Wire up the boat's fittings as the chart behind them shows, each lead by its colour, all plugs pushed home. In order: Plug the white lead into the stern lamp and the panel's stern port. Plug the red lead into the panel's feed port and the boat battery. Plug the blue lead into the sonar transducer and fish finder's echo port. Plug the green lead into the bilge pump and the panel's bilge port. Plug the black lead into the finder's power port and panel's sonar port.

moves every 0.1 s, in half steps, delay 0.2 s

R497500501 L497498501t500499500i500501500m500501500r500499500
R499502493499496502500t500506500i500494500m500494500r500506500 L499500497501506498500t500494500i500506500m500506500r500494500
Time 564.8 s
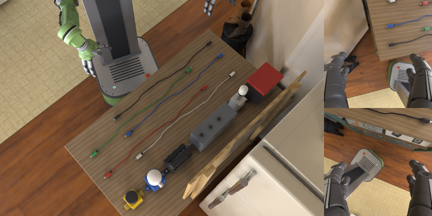C567 R418820442526596508456519413126t518426647i518574647m482574647r482426647e381787506 L565820519512594469413495452126t518574647i518426647m482426647r482574647e488794540

R503504481496490503500t500512500i500489500m500489500r500511500 L500500491504512497500t500488500i500512500m500512500r500488500
R504508469496482505500t500511500i500489500m500489500r500511500e510508465 L499500484509522495500t500489500i500511500m500511500r500489500
R504512455495474506500t500509499i500490499m500490499r500510499e515510452 L497502479512530495500t500491500i500511500m500511500r500489500
R505514449493470505500t500506500i500489500m500489500r500511500 L497504474512534493500t500494500i500511500m500511500r500489500
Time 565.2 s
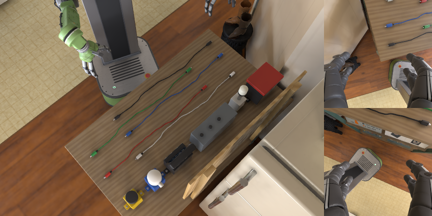C567 R418821439525597508460517410114t518435647i518565647m482565647r482435647e382787504 L565820518511595470410497457113t518565647i518435647m482435647r482565647e489794540

R508514448493470505500t500505500i500489500m500489500r500511500 L499502475512536493500t500495500i500511500m500511500r500489500
R506514452494470508500t500505500i500488500m500488500r500512500 L498500477512536493500t500495500i500511500m500511500r500489500
R505512453494470508500t500507500i500489500m500489500r500511500 L498502477512536495500t500493500i500511500m500511500r500489500
R507512454496470507500t500508500i500489500m500489500r500511500 L498502477512536495500t500492500i500511500m500511500r500489500
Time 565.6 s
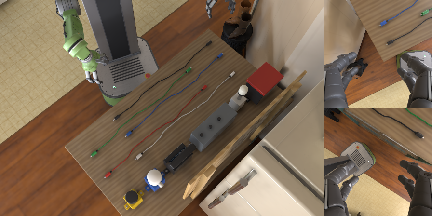C567 R420824427517598509482512402089t518445647i518550647m482550647r482450647e386787491 L565821512509597478401505485089t518555647i518450647m482450647r482550647e490791538

R509512455496470507500t500508500i500488500m500488500r500512500 L498502477512536495500t500492500i500511500m500511500r500489500
R508512457496470507500t500509500i500488500m500488500r500512500 L499502475512534495500t500491500i500512500m500512500r500488500
R505512458496470507500t500509500i500488500m500488500r500512500 L498500477513534495500t500491500i500512500m500512500r500488500
R504512460499472506500t500509500i500495500m500495500r500505500e517482461 L496500476513536495500t500492500i500505500m500505500r500495500e504494493
